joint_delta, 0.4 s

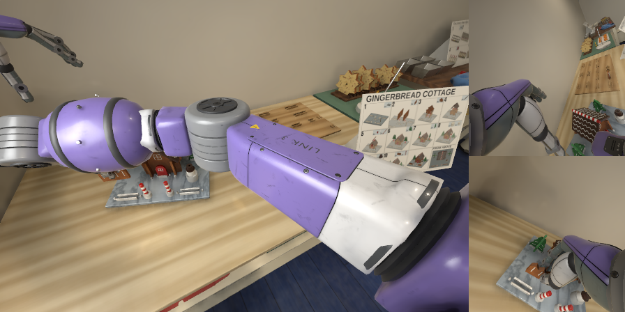R joints 108 -11 -88 62 44 -90 91, 579 143 142, 0 -1 -100, 95 -31 0, 4, tips 15 37 124, 24 55 126, 6 56 125, -10 42 56. L joints 107 32 -39 70 82 -80 -21, 650 151 374, 17 -20 -97, -63 74 -26, 96, tips 15 12 123, 21 -106 124, 4 -106 125, -13 -107 122. Torso joints 427. Base. Camera 161 -34 511, 64 -30 -71, -43 -91 0

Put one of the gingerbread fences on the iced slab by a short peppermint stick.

R419460470411438574513496t501511496i498493498m500495498r500500501 L500500500501500500500500
